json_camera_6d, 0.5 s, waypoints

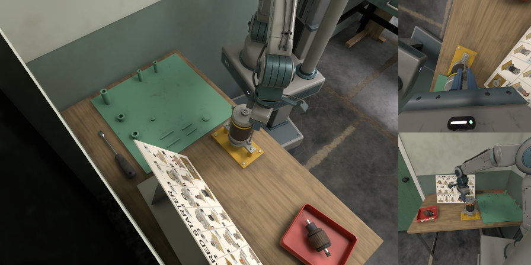R 173 -24 866, -1 52 86, -40 78 -48, 10. Camera 910, 1 -52 -86
{"arm": {"position": [0.173, -0.024, 0.866], "rotation": [0.916, 0.349, -0.198, -0.401, 0.781, -0.479], "gripper": 0.010}}

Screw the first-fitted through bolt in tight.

{"arm": {"position": [0.169, -0.020, 0.864], "rotation": [0.394, 0.789, -0.471, -0.919, 0.331, -0.213], "gripper": 0.000}}
